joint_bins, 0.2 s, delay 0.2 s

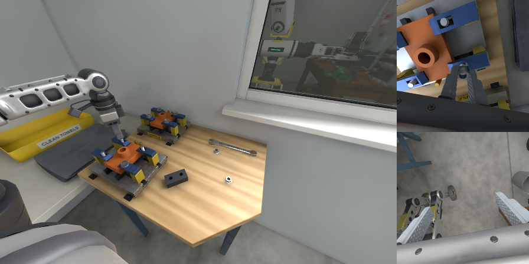R joints 117 100 -94 124 -81 111 -150, 269 -419 206, 0 0 -100, -7 -100 0, 110. L joints 70 91 -69 99 90 -92 157, 353 499 125, 0 0 -100, 52 86 0, 18. Torso joints 429. Base. Camera 118 37 455, 71 34 -61, 43 -90 0

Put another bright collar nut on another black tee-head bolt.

128 128 128 128 128 128 128 255 127 128 127 128 128 130 128 1 128 128 128 128
